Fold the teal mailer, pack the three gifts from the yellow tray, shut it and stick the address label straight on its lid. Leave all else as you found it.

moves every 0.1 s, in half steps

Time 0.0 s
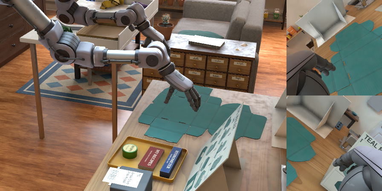C527 R546687604500600500596500473096t515488623i526605624m505606625r484606622l460602603e440634602 L523685713500600500404500527096t515512623i526395624m505394625r484394622l460398603e421642740

hold
B499503500
B497512500
B493524500
B490536500
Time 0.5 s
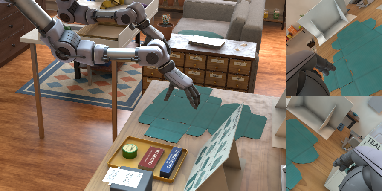C527 R546687611500600500596500473096t515488623i526605624m505606625r484606622l460602603e440634607 L523685719500600500404500527096t515512623i526395624m505394625r484394622l460398603e421642745

B487546500
B485553499
B483557499
B483560500
B483561500
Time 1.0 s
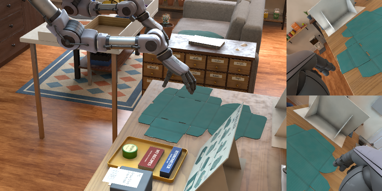C527 R545687643500600500596500473096t515488623i526605624m505606625r484606622l460602603e440634638 L523685751500600500404500527096t515512623i526395624m505394625r484394622l460398603e421642775

B484558500
B485551499
B487546499
B490536500
B493524500
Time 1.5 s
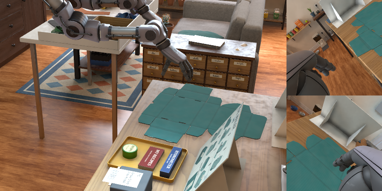C527 R546687670500600500596500473096t515488623i526605624m505606625r484606622l460602603e440634666 L523685778500600500404500527096t515512623i526395624m505394625r484394622l460398603e421642804

B496513500
hold
hold
hold
hold
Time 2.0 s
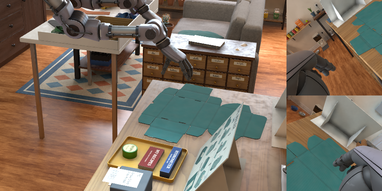C527 R545687671500600500596500473096t515488623i526605624m505606625r484606622l460602603e440634669 L523685779500600500404500527096t515512623i526395624m505394625r484394622l460398603e421642807

hold
hold
hold
R512494463490512490500 L535502485495504493500
R525488425480526481500 L571506467490508490500
R531480409476528475500 L584502458489510488500
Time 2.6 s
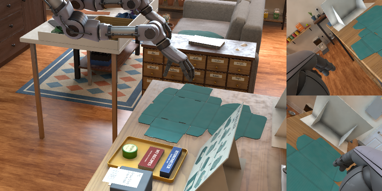C527 R548686663507599492593491464096t515488623i526605624m505606625r484606622l460602603e440634668 L531685776504600496405505530096t515512623i526395624m505394625r484394622l460398603e427644803

R530474416477526471500 L581498458489508485500
R526470418477524468500 L578496458490508484500
R526462418477522465500 L576492454490508484500
R526454421478518464500 L575486450490508484500
R527448426479514462500 L573482449490508484500
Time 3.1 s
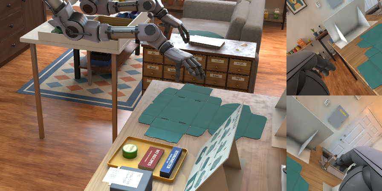C527 R557677639532590469575456451096t515488623i526605624m505606625r484606622l460602603e440635665 L553684763517597485409521537096t515512623i526395624m505394625r484394622l460398603e443646789

R525442432480510461500 L570480449491508485500
R524436437482506459500 L567476446491508485500
R523432441482500459500 L567472444491506482500
R522426448482494459500 L564470444493506484500
R520424460485486459500 L560468443491506485500
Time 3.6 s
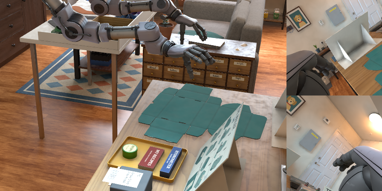C527 R565657621561565454551424459096t515488623i526605624m505606625r484606622l460602603e440634661 L572677748529593476416537541096t515512623i526395624m505394625r484394622l460398603e458642776

R521422468486478460500 L557464443493506484500
R521428487487466469500 L555462439494506485500
R523438506490456481500 L552458439494506485500
R521450522490452490500 L551456441494504485500
R515460533490450497500 L548454438494504485500
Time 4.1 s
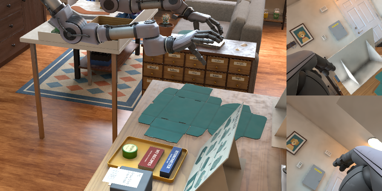C527 R572639621587543475540410483096t515488623i526605624m505606625r484606622l460602603e440634653 L588666731540586468425551542096t515512623i526395624m505394625r484394622l460398603e471634765

R503472534489448504500 L545450439494504485500
R494484526493450512500 L544448437496504486500
R482504503495460525500 L539448436497504485500
R473522473498476537500 L537446440497504485500
R464534450502490545500 L534444437496504486500
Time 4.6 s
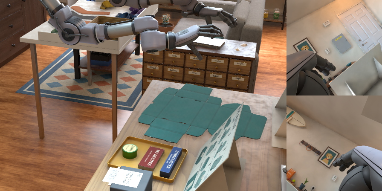C527 R569638625581558506557418507096t515488623i526605624m505606625r484606622l460602603e440633646 L600651714550578463435562543096t515512623i526395624m505394625r484394622l460398603e481624754

R465532438503504547500 L530446442497504487500
R479520457502506530500 L516468464499502492500
L506488489
hold
hold
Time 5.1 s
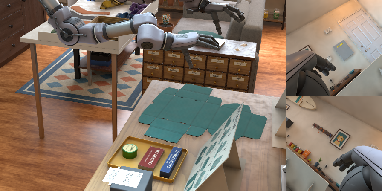C527 R564643616567574505574433505096t515488623i526605624m505606625r484606622l460602603e440632643 L604643706555574461440567543096t515512623i526395624m505394625r484394622l460398603e485618750

R500500500
R500504500 L500506500
R500514500e500514503 L500514500e502514501
R500524500e500526503 L500522500e500526500
R499532502e500536503 L499532502e500536500
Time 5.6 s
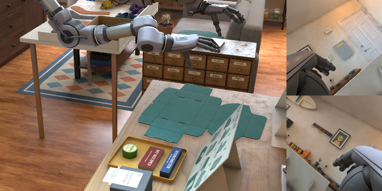C527 R564646616567574505574433505096t515488623i526605624m505606625r484606622l460602603e440635643 L604646706554574461440567543096t515512623i526395624m505394625r484394622l460398603e485621750

R500538500e500538503 L500538500e502538501
R500548500e499542502 L500548500e502540501
R500550500e499542502 L500552500e502538501
R500546500e499542502 L500546500e502540501
R500542500e499542502 L500542500e502540501
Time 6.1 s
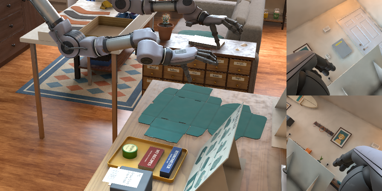C527 R563659616567574505574433505096t515488623i526605624m505606625r484606622l460602603e440646643 L604659706554574461440567543096t515512623i526395624m505394625r484394622l460398603e485632750

R500538500e502542501 L500540500e500542500
R500538500e502540501 L500538500e500540500
R500540500e502540501 L500540500e502540501
R500540500e502540501 L500540500e502538501
R500542500e502540501 L500542500e502540501
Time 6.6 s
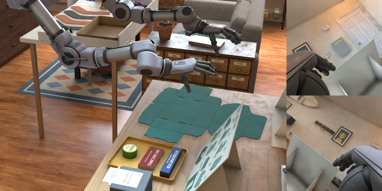C527 R563670616567574505574433505096t515488623i526605624m505606625r484606622l460602603e440658643 L604670706554574461440567543096t515512623i526395624m505394625r484394622l460398603e485643750

R500538500e502540501 L500538500e502540501
R500538500e502540501 L500538500e500542500
R500540500e502540501 L500540500e500540500
R500538500e502540501 L500538500e502538501
R500540500e502540501 L500540500e502540501
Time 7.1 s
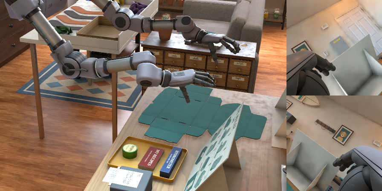C527 R563681616567574505574433505096t515488623i526605624m505606625r484606622l460602603e440668643 L604681706554574461440567543096t515512623i526395624m505394625r484394622l460398603e485654750

R500542500e502540501 L500542500e502540501
R500538500e502540501 L500538500e500540500
R500538500e502540501 L500538500e502540501
R500538500e502540501 L500538500e500540500
R500540500e500540503 L500540500e502540501
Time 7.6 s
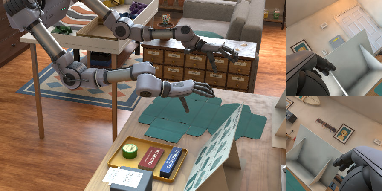C527 R564691616567574505574433505096t515488623i526605624m505606625r484606622l460602603e440680643 L604691706554574461440567543096t515512623i526395624m505394625r484394622l460398603e485665750

R500540500e502540501 L500540500e502540501
R500540500e502540501 L500540500e502540501
R500540500e500540500 L500540500e500540500
R498536499e502540501 L500536500e500540500
R498526499e502540501 L500526500e500542500
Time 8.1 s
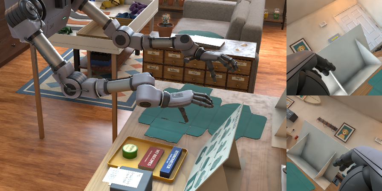C527 R563703616567574505574433505096t515488623i526605624m505606625r484606622l460602603e440691643 L604703706555574461440567543096t515512623i526395624m505394625r484394622l460398603e485676750

R500516500e502526501 L500516500e500528500
hold
hold
L500502500
R500504500
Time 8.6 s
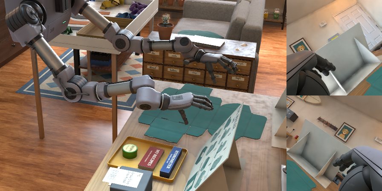C527 R564705616567574505574433505096t515488623i526605624m505606625r484606622l460602603e440694643 L605705706555574461440567543096t515512623i526395624m505394625r484394622l460398603e485680750

hold
R500504500 L500504500
R500526500 L500526500
R500552500499502502500 L500550500
R500556500 L499554502
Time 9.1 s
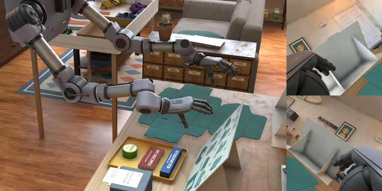C527 R564711616567574504574433505096t515488623i526605624m505606625r484606622l460602603e440694643 L604711705554574461440567543096t515512623i526395624m505394625r484394622l460398603e486679750

R502546501 L500544503500502500500
R501536498 L502536501
R500526500 L499528502
R488514505 L488516505
R477506509 L477506509
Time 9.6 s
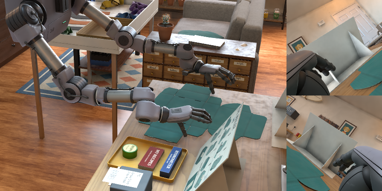C527 R563719616567574504574433505096t515488623i526605624m505606625r484606622l460602603e438695643 L604719706554574461440567544096t515512623i526395624m505394625r484394622l460398603e487677752

R477502509 L463502514
R486502507 L456502519
R489500507 L443502523
R484500507 L426500527
R464502512 L415502528
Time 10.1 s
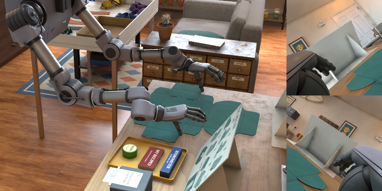C527 R558719618567574504574433505096t515488623i526605624m505606625r484606622l460602603e434699645 L590719712554574461440567544096t515511623i526395624m505394625r484394622l460398603e470696756

R445502517 L412502526
R428502521 L412502526
R417502525 L412502526
R414502526 L413502524
R416502524 L414502526
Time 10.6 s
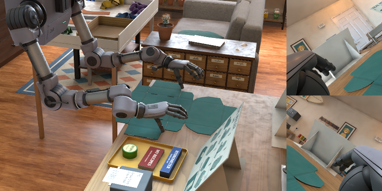C527 R538719624567575504574433505096t515489623i526605624m505606625r484606622l460602603e415709651 L565719719554574461440567544096t515511623i526395624m505394625r484394622l460398603e446709762

R432502519 L431502521
R453498513 L453500513
R482486506 L483486504
R504470498 L504470498
R514450496 L511452496
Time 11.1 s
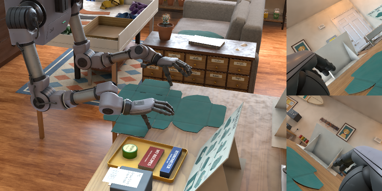C527 R528717627566575504574433505096t515488623i526605624m505606625r484606622l460602603e405712654 L555717722554574461440567544096t515512623i526395624m505394625r484394622l460398603e437712765

R508438496 L508438496
R500460500 L501458498
R499486502 L499486502
hold
hold
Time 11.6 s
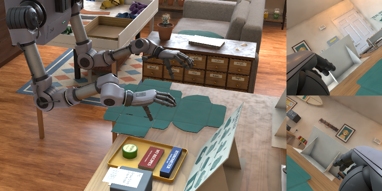C527 R529708627566575504574433505096t515488623i526605624m505606625r484606622l460602603e408711654 L555708722554574461440567544096t515512623i526395624m505394625r484394622l460398603e439711764

hold
hold
Lt504498501i500498499
Lt531479502i501490496m500493499r500498499
Lt555449491i503474485m500482496r499488496l499496498
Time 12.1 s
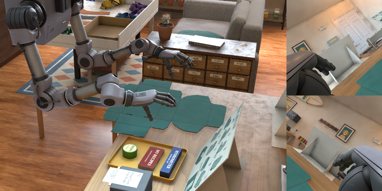C527 R529708627567575504574433505096t515488623i526605624m505606625r484606622l460602603e408711654 L556708722554574461440567544096t532503625i526391623m505390625r484393621l460398603e439711764

Lt556421471i504467477m500468489r498480491l498490493
Lt522410454i503471477m500462480r497467480l496484486
Lt491430459i502485485m500475485r497475482l496483484
Lm500489491l497487487
Li500497496m500494494r499495494l499494493
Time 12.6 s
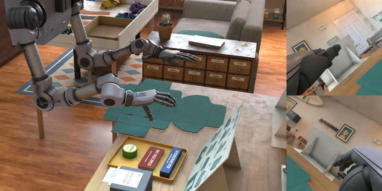C527 R529708627567575504574433505096t515488623i526605624m505606625r484606622l460602603e408711654 L555708722554574461440567544031t563401576i530358598m505351607r480358601l456380588e439711764

Lt491494498r500497496l499497496
R504500501510498503500 L492502504502504501500t494496499l500500499
R513504506530498511500 L472508508509512502500l500498497
R520504511543498517500 L457514511513520503500
R521502512549498519500 L452516515515522504500
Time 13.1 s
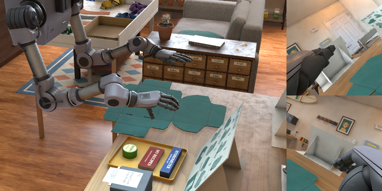C527 R532709629559577523580441491096t515488623i526605624m505606625r484606622l460602603e412710650 L549710724549578461444562554030t556396575i530357597m505346602r480356597l456380589e437711769

R518502510549498522500 L453514516515522504500
R516500506549500522500 L452516515515522504500
R515498504546502522500 L455516514515522504500
R513498503548502524500 L452516515515524504500
R512496502546502522500 L453514516513522506500
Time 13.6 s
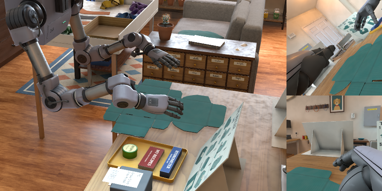C527 R535708632545571555590466471096t515488623i526605624m505606625r484606622l460602603e420706643 L536714728540584463455553572030t556396574i530357597m505346602r480356597l456380589e433711781

R511496499545504524500 L453516516513522506500
R511496496545506527500 L452516515515522504500
R511496496544506526500 L455516514515522504500
R508498494544506526500 L453516513515522504500
R508498491544506526500 L453516513515522504500
